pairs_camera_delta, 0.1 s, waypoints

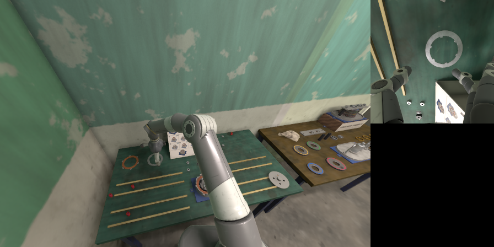R -198 245 949, 1 78 63, -14 -62 77, 101, tips 0 -64 176, 30 124 158, 0 60 178, -30 125 157. Base. Camera 865, 0 -78 -63

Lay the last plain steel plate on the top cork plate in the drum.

position x=-38 y=-2 z=+35 rotation rx=+0.6 ry=+9.9 rz=+8.1 grip=+1 thumb thumb_x=+0 thumb_y=-1 thumb_z=+0 index index_x=+0 index_y=+2 index_z=-1 ring ring_x=+0 ring_y=+0 ring_z=-1 | base forward=+0 left=+0 turn_left=+0.0
